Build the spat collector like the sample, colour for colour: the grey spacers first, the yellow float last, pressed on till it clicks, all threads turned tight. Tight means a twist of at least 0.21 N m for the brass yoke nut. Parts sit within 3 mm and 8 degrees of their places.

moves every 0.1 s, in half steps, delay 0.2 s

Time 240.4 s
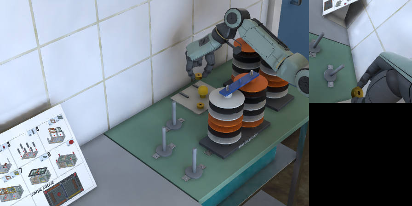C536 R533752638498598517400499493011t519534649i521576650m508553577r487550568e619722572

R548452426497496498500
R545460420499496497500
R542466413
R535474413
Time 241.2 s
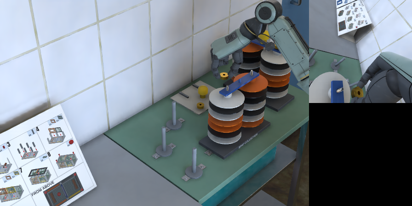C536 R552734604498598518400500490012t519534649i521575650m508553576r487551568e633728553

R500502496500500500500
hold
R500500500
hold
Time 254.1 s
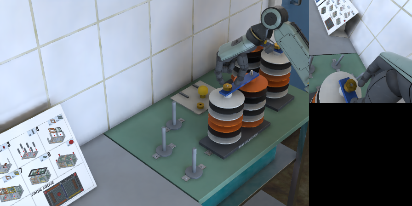C536 R552740606500600499401500516015t520532649i520581650m508552589r487549579e634728553

R509500470t501500500i500501500
hold
hold
hold
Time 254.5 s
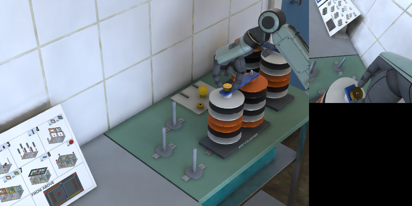C536 R553740600500600500401500516016t519531649i520580650m508552589r487549579e636729550

hold
R499498497
hold
hold
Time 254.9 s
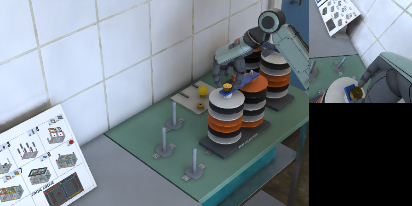C536 R553740600500600500401500516016t519531649i520580650m508552589r487549579e636729550

R503500502t500501500
R523500519
R537500535
R502500527i500499500
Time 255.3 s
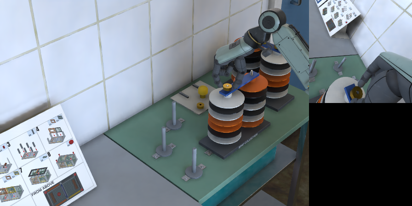C536 R555740602500600500401500516016t520532649i520582650m508552589r487549579e636729550

R453500504
R441500459
R460500424
R509500435t508506500
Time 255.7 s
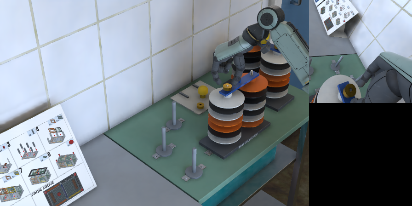C536 R550740603500600500401500516022t512526649i520581650m508552589r487549579e633728553

R547500477t511515499
R556502539t504506499
R539502578t500501500
R492504566
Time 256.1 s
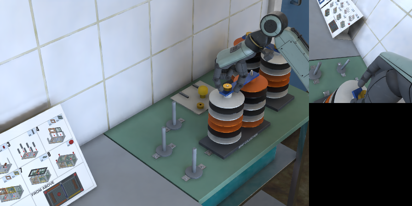C536 R556740597499600500401499515017t521533648i521585651m508552589r487549579e639729548

R452504520i500490499
R445498459i500497500
R462498420i500499500
R509500433
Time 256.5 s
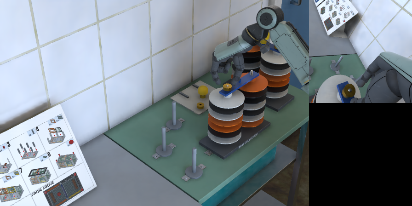C536 R549740603500600500401500516019t512528649i520580650m508552589r487549579e633728553

R547502473t517513500i500501500
R554502538
R536502579t501501500
R492504566t498499500
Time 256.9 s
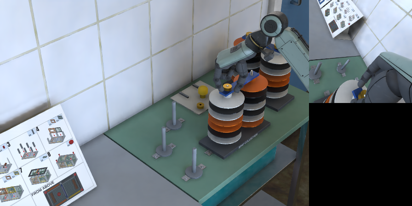C536 R556740597499600500401499515017t521532649i521584651m508552589r487549579e639729548

R456506522i499490499
R445498463i500497500
R462498420i500499500
R509500433t507504500
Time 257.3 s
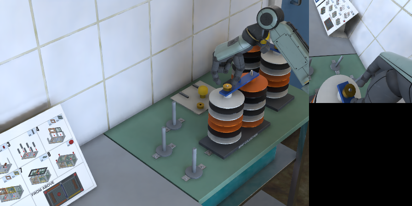C536 R550740603500600500401500516019t513528649i520580650m508552589r487549579e633728553

R547504473t517511501
R554504538t508507500
R536500579t501502500
R494502567t499500500
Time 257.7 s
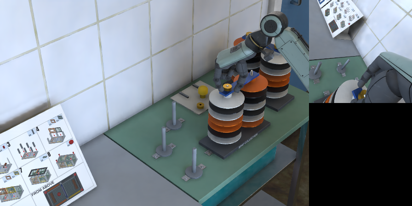C536 R556740597499600500401499515017t521532649i521584651m508552589r487549579e639729548

R456506525t498499500i499490499
R445500463t499499500i500497500
R461498422i500499500
R507498431i500501500
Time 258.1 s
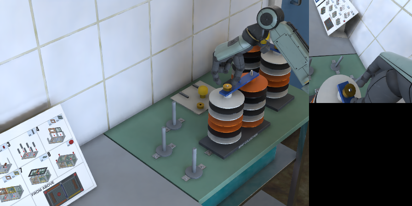C536 R550740603500600500401500516019t513528649i520580650m508552589r487549579e633728553

R542502467499496502500t517512501
R529504513499470502500t507507500
R501504540498442499500t502502500
R490504539498428499500t500499500
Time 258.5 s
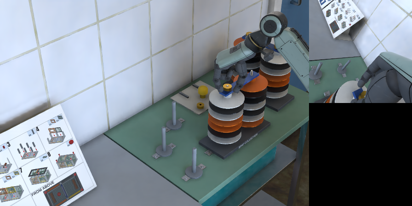C536 R554740595500600501400500506015t520532649i520581650m508552589r487549579e637729549

R492502516498424499500t499499500
R497498501500448500500t499499500
Rt499501500
Rt499501499
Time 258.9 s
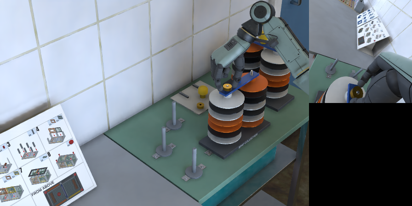C536 R552741600500600500409500458016t520531649i520581650m508552589r487549579e627726562

R500498500500500500500t499501499
R499500502t499502500i500498500
Rt499500500i501494500
Rt500499500
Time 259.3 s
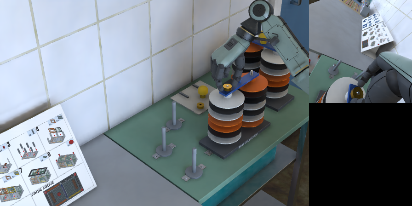C536 R553741600500600500410500456016t519531649i520580650m508552589r487549579e627726562

Ri501494500
Rt501504499i500497499
Rt501512498i501489497m500500498r500500498
R500500500500502500500t502517496i502484494m500500496r500500496
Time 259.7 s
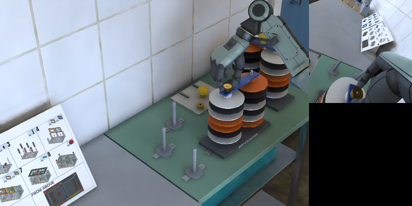C536 R552741600500600500410500457014t519531648i521576651m508552589r487549579e627726562

R500500500500524500500
R500500500500550500500t501514497i502486496m500500496r500500496
R502500501500564500500t503515497m500500496r500500497
R502500501500568500500t506517496i502484495m500500496r500500497
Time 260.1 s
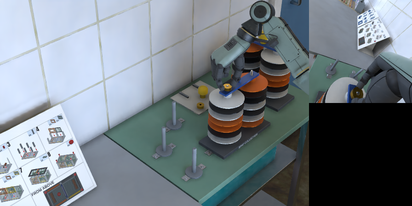C536 R552741600500600500403500474012t516533648i521574650m508552585r487549575e630727558

R501500503502568501500t510519495i503481494m500500496r500501497
R503500499502568501500t510521495i503480493m500500496r500501497
R503500495500562500500t511522494i503480493r500501497
R501500494500554500500m500500497r500501497
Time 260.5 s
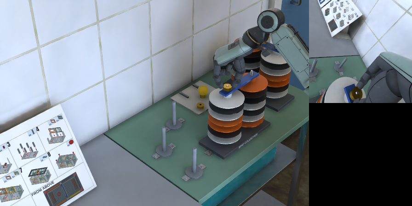C536 R552741601500600500403500526010t513534648i522574650m508552580r487549571e637729549

R502500497502534501500t512521494m500501497
hold
Ri503480493r500501499
hold
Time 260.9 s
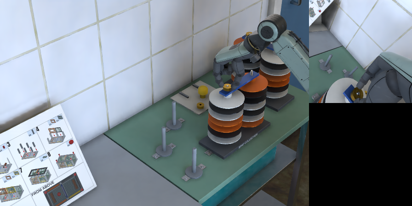C536 R552741600499600500413499550010t513534648i521574650m509553576r487550568e640729546

Rt512518495i502483494
R501502498499498497500t505507499i500493498
R501504498498496499500t500499500i499500500r500499501
R501504498500494500500
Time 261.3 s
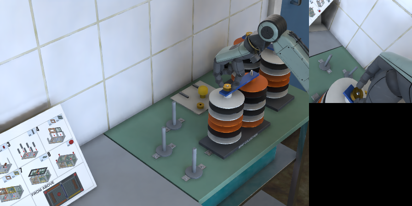C536 R553741600500600500413500549010t513535648i522575650m509553576r487551568e639729546

R501504498500492500500t501499500i500501500
R502502501500490500500
R502500501500488500500t507502501i500497499m500499510r500498508
R500500500500492500500t507510499i501488497m499499512r500498509
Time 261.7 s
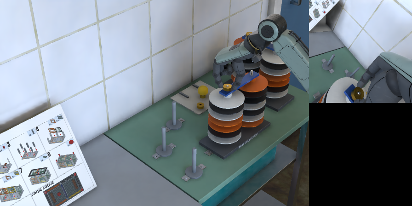C536 R553741600500600500410500543014t513533648i521577651m509553576r487550569e639729546

Rt507518496i503481494m499500506r500500505
Rt504523493i503477492m500501497r500501498
Rm500500496
R500500500500522500500m500500496r500500497
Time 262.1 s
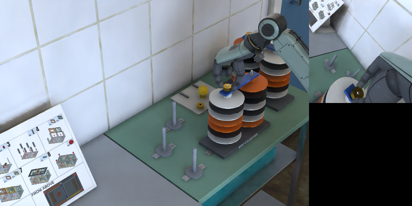C536 R553741600500600500408500540011t516534648i521575650m508553584r487549575e639729547

R500500500500552500500t504521494i504478493m500500496r500501497
R502500501500566500500r500501497
R503500502500568500500t509521495m500500497r500501497
R503500502501568498500t512521495m500501497r500501497
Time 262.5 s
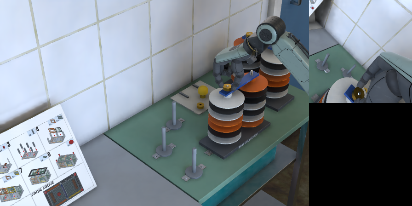C536 R552741600500600500425500566010t510535647i522575650m508553579r487550571e640729545

R503500499501568498500
R499500494500562500500
R497498493498554499500
R497498493499534497500t515520495
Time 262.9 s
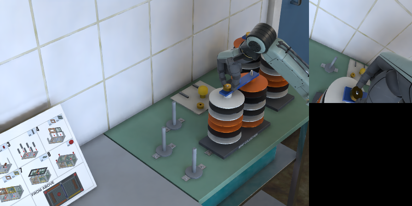C536 R553741601499600500466500594008t508537647i523574650m508554576r487551568e636729546

R499500494501514498500
Rt516520495
hold
R499500497t514517496i501482494
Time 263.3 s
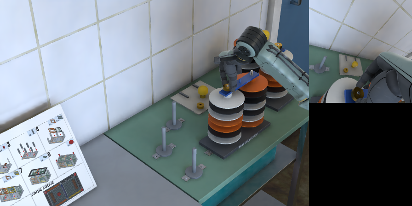C536 R553741601499600501481499598009t509536647i523574650m508554576r487551568e633729546

R499500497498494499500t506507499i500492498
R499500497498486499500t499500500i500501500
R499500497498484499500
R499500497500484500500t500499500
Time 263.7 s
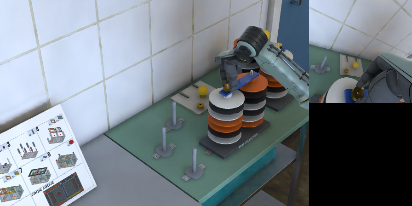C536 R553741601500600500476500597010t509536647i523576651m508554576r487551568e633729546

R501500498500486500500i500500499
R500496500500488500500t501497500i500501500
R500484500t502494500i499505499m500499503r500499502
R500472500498498499500t506492501i498509500m500499507r500499506
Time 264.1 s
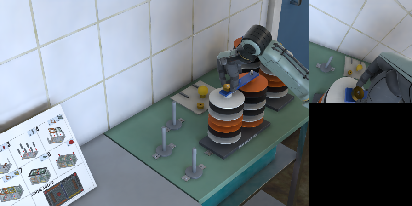C536 R553741600500600500465500594013t509534648i523578650m508554576r487551568e635729546

R499468506498494499500t508493501i498508500r500499506
R496472514501486498500t507496501i498505500m500500507r500499507
R492476528501478498500t505498500m500500507r500499506
R487478539501470498500m500500506r500499505
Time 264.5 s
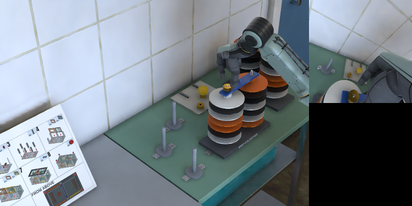C536 R552735602501600500460500592024t516526648i521586650m508553583r487550574e632728548

R486484545502466497500m500500504
R486494545502466497500
R484502544504466498500
R486508541504466498500
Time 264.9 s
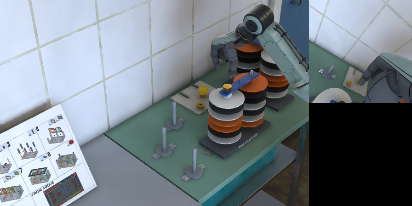C536 R550731611503600501438501579025t519525648i520587650m508553589r487549579e627727553

R487514537504466498500
R486520534504466498500
R487524532504466498500
R488526530504466500500
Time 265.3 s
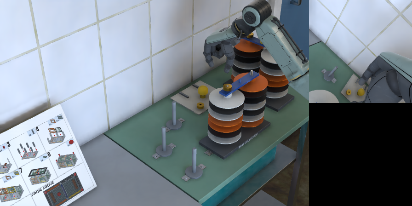C536 R546734620505600505420501559025t519525648i520587650m508553589r487549579e625726558

R490528527504466500500
R490528524506466499500
R489528526506466499500
R489530526506466499500
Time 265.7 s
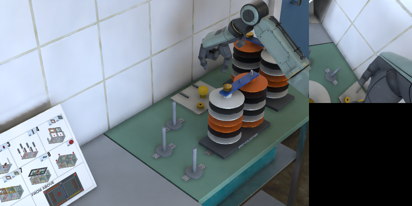C536 R544741626504599510407500536025t519525648i520587650m508553589r487549579e624725562

R491530525506466499500
R491530525506466501500
R491530525506466501500
R491532525506466501500
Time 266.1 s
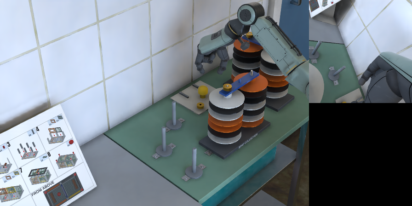C536 R541747632501599515400500509025t519525648i520587650m508553589r487549579e623724567

R490532527506466501500
R492534528507466500500
R492534528506466501500
R492538528506466501500
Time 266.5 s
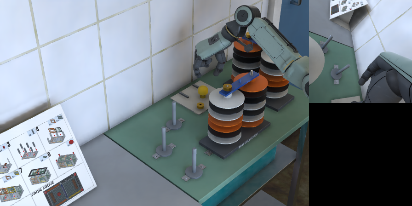C536 R539755639497598520402500483025t519525648i520587650m508553589r487549579e621722573

R492540528508466503500
R492542528507466504500
R493548526507466504500
R496554526509466505500
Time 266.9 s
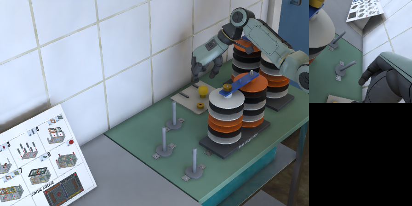C536 R537764645489597522410500457025t519525648i520587650m508553589r487549579e618718580

R498562522509468505500
R498568518509468505500
R499562509507474504500
R501550506505480503500
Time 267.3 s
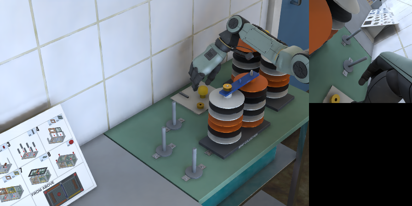C536 R536778650479595524424500435025t519525648i520587650m508553589r487549579e614713589

R501530503
R501510498
R501500498500500500500
hold
